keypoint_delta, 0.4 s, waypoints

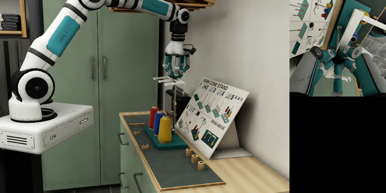R 139 158 1258, -2 99 10, -94 -6 35, 22, tips 0 -19 147, 18 -6 147, 12 16 146, -10 15 147, -18 -5 147. Base. Camera 463, 0 20 98, 100 -1 0

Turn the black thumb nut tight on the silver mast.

R500500500469500490530500508t500518490i480507487m487483487r512481486l522506487 B500500500
